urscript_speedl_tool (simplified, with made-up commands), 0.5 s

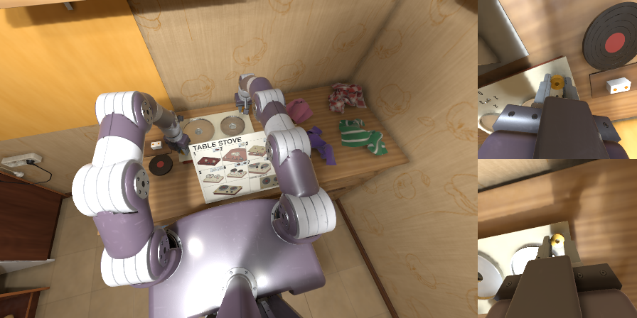R 23 740 702, -6 97 25, 98 1 21, 26. L -261 743 441, 0 100 1, -95 0 31, 27. Base. Camera 831, 0 88 47, 100 0 0

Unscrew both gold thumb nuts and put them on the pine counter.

right: speedl(in_tool([-0.124, 0.113, -0.031, 0.00, 0.00, 0.00]), a=5)
right: rq_move(212)
left: speedl(in_tool([0.166, -0.029, -0.005, 0.00, 0.00, 0.00]), a=5)
left: rq_move(211)
set_base([0.000, 0.000, 0.000])
